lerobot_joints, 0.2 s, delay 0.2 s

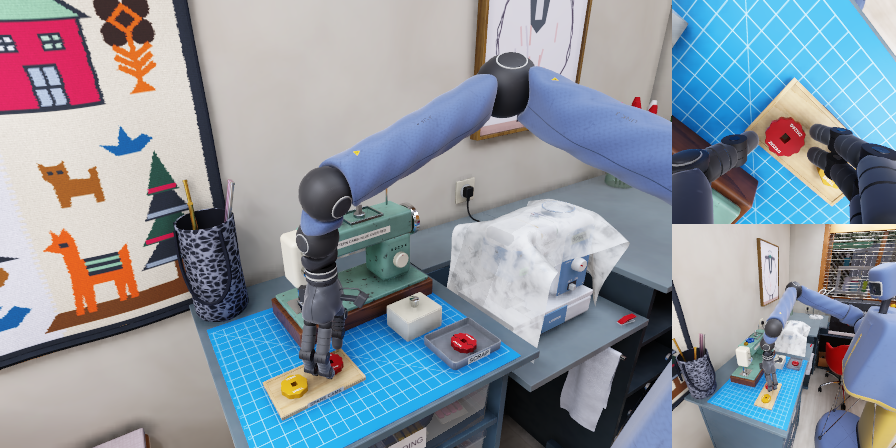R joints 113 -8 -104 97 -70 21 63, 592 296 872, 0 0 -100, -68 73 0, 60, tips 0 -42 177, 15 40 178, -15 40 178. Torso joints 538. Camera -26 539 1447, 84 -38 -40, -44 -90 -7
{"j1.pos": 113.3, "j2.pos": -8.1, "j3.pos": -104.4, "j4.pos": 96.9, "j5.pos": -69.6, "j6.pos": 20.8, "j7.pos": 62.7, "grip.pos": 39, "thumb_x.pos": 0.0, "thumb_y.pos": -42.1, "thumb_z.pos": 176.7, "index_x.pos": 15.2, "index_y.pos": 40.0, "index_z.pos": 178.1, "middle_x.pos": -15.2, "middle_y.pos": 40.2, "middle_z.pos": 178.1, "t1.pos": 537.6}

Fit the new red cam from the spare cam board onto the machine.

{"j1.pos": 112.5, "j2.pos": -8.2, "j3.pos": -104.9, "j4.pos": 96.9, "j5.pos": -69.3, "j6.pos": 19.9, "j7.pos": 62.7, "grip.pos": 39, "thumb_x.pos": 0.0, "thumb_y.pos": -42.4, "thumb_z.pos": 176.6, "index_x.pos": 15.2, "index_y.pos": 40.0, "index_z.pos": 178.0, "middle_x.pos": -15.2, "middle_y.pos": 40.3, "middle_z.pos": 178.0, "t1.pos": 537.6}
